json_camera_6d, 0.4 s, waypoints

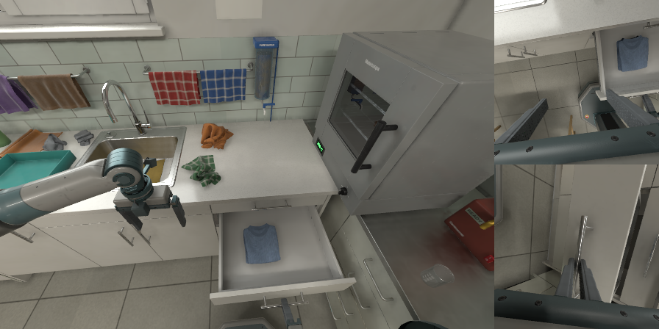R 154 579 794, -7 -18 98, -5 -98 -18, 12. L -276 190 615, 0 71 71, 100 -6 6, 128. Base. Head -5 45. Camera 1628, 0 -70 -71
{"right": {"position": [0.154, 0.579, 0.794], "rotation": [-0.996, 0.066, -0.062, -0.054, -0.982, -0.179], "gripper": 0.012}, "left": {"position": [-0.276, 0.190, 0.615], "rotation": [-0.086, -0.706, 0.703, 0.996, -0.060, 0.061], "gripper": 0.128}, "base": [0.000, 0.000, 0.000], "head": [-0.086, 0.787]}

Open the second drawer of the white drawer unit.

{"right": {"position": [0.154, 0.591, 0.781], "rotation": [-0.995, 0.068, -0.073, -0.055, -0.983, -0.173], "gripper": 0.000}, "left": {"position": [-0.276, 0.190, 0.614], "rotation": [-0.086, -0.706, 0.703, 0.996, -0.060, 0.061], "gripper": 0.128}, "base": [0.000, 0.000, 0.000], "head": [-0.087, 0.787]}
